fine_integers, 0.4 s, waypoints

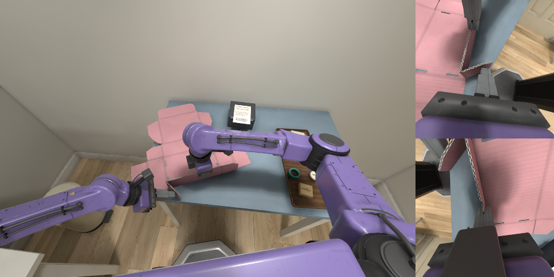R 401 -29 53, -3 -1 -100, 99 16 -3, 3. L 337 92 43, 10 -69 -71, -99 -15 0, 0. Base. Head -8 53. Camera 123 -10 633, 60 -8 -80, -14 -99 0
40118,-2874,5258,-20298,-23739,402,257,33656,9185,4350,19100,-16469,7849,0,0,0,0,-1388,9258

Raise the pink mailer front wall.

40196,-2871,5048,-20362,-23669,421,22,33887,9649,4984,19075,-16446,7884,0,-8,0,-1,-1386,9257
